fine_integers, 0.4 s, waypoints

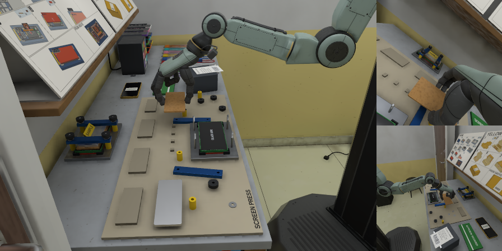R 606 -254 91, 3 -2 -100, 94 -33 3, 61, tips 19 14 148, 31 94 150, 9 95 150, -13 51 67. Base. Camera 853 602 504, -28 -82 -50, -94 34 -3
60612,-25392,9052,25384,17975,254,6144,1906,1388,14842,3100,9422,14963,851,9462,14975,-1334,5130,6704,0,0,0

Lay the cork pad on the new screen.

55716,-12041,9619,25447,18066,251,4656,2018,2539,14763,3063,8921,14908,821,8980,14895,-1332,5134,6695,-1,0,6
